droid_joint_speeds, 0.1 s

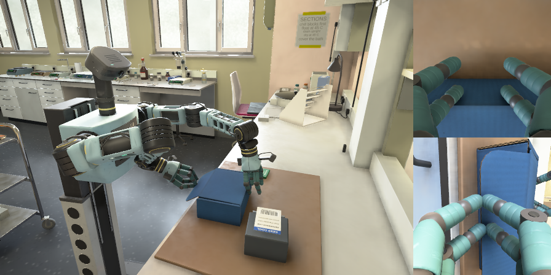R joints 109 -3 -120 133 -143 97 -35, 374 33 61, 86 14 -49, 51 -6 86, 0, tips 19 -6 131, 19 7 131, -19 11 130, -19 -3 130. L joints 95 0 -93 46 -92 82 -50, 622 5 87, 20 -2 -98, -12 -99 0, 44, tips 18 30 131, 19 -30 131, -19 -30 131, -19 30 132. Torso joints 684. Base. Camera 623 -844 608, -20 91 -36, 98 21 -1

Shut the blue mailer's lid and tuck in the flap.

[0.20, 0.12, 0.19, 0.08, 0.14, 0.02, -0.16, 1.00, 0.000, 0.000, 0.000, 0.000, 0.000, 0.000, 0.000, 0.000, 0.000, 0.000, 0.000, 0.000, 0.00, 0.01, 0.00, 0.02, 0.00, 0.00, 0.01, 0.60, 0.000, 0.000, 0.000, 0.000, 0.000, 0.000, 0.000, 0.000, 0.000, 0.000, 0.000, 0.000, 0.000, 0.000, 0.000, 0.00]
